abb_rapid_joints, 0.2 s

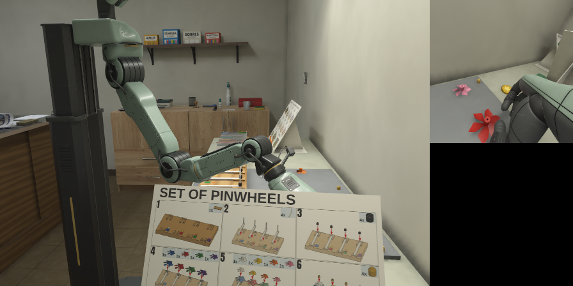R joints 35 32 83 -2 -71 32, 696 -399 61, 33 12 -94, 48 -88 5, 11, tips 22 35 129, 23 78 131, 8 52 89, -13 49 80. Torso joints 566. Base. Camera 476 -1281 498, -5 97 -22, 100 5 -2
MoveAbsJ [35.1,31.5,83.4,-2.4,-70.7,32.5], vmax, fine, tool0;
g_MoveTo 11.3;
Set_thumb [22.4,34.9,128.6];
Set_index [23.3,78.4,130.6];
Set_middle [8.3,52.2,88.9];
Set_ring [-13.5,48.8,79.8];
Set_torso [565.9];
Set_base [0.0,0.0,0.0];

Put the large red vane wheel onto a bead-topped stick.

MoveAbsJ [34.9,31.9,81.8,-2.6,-69.1,32.6], vmax, fine, tool0;
g_MoveTo 11.4;
Set_thumb [22.3,34.4,128.6];
Set_index [23.3,78.6,130.5];
Set_middle [8.3,52.1,88.3];
Set_ring [-13.5,48.7,79.5];
Set_base [0.2,0.0,0.0];
